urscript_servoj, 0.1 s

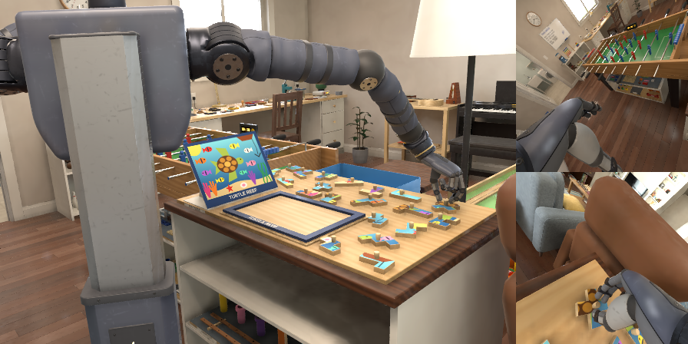R joints 31 82 -78 46 -105 55 -72, 211 -840 49, 0 0 -100, -61 -79 0, 17, tips 15 31 125, 24 63 126, 6 63 125, -10 40 66, -22 40 59. L joints 77 50 -53 115 61 -97 52, 540 219 387, 0 0 -100, -100 0 0, 96, tips 15 12 123, 21 -106 124, 4 -106 125, -13 -107 122, -28 -104 102. Torso joints 818. Base. Camera -908 -139 473, 96 -14 -25, -16 -99 -5
servoj([0.5348, 1.4316, -1.3632, 0.8080, -1.8277, 0.9668, -1.2504]) # right
rq_move(211) # right
set_thumb([0.015, 0.031, 0.125]) # right
set_index([0.024, 0.063, 0.126]) # right
set_middle([0.006, 0.063, 0.125]) # right
set_ring([-0.010, 0.040, 0.066]) # right
set_little([-0.022, 0.040, 0.059]) # right
servoj([1.3379, 0.8745, -0.9291, 1.9993, 1.0581, -1.6935, 0.9144]) # left
rq_move(0) # left
set_thumb([0.015, 0.012, 0.123]) # left
set_index([0.021, -0.106, 0.124]) # left
set_middle([0.004, -0.106, 0.125]) # left
set_ring([-0.013, -0.107, 0.122]) # left
set_little([-0.028, -0.104, 0.102]) # left
set_torso([0.818])
set_base([0.000, 0.000, 0.0000])

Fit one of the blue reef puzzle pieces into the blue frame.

servoj([0.5240, 1.4077, -1.3631, 0.7734, -1.8092, 0.9503, -1.2659]) # right
rq_move(239) # right
set_thumb([0.015, 0.036, 0.125]) # right
set_index([0.024, 0.057, 0.126]) # right
set_middle([0.006, 0.059, 0.125]) # right
set_little([-0.021, 0.040, 0.059]) # right
servoj([1.3375, 0.8762, -0.9282, 2.0009, 1.0589, -1.6932, 0.9145]) # left
